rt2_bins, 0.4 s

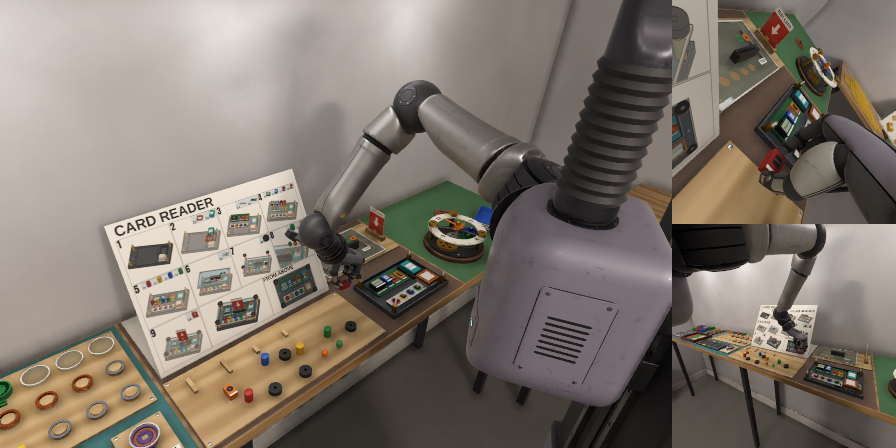R 383 -316 65, 0 1 -100, -51 -86 -1, 11, tips 13 23 104, 12 56 105, 5 38 53, -8 36 47. Base. Camera 170 487 724, 25 -82 -52, -94 -32 6

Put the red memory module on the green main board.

0 120 114 128 127 128 233 255 128 128 128 128 128 128 128 128 128 128 128 128 128 128 128
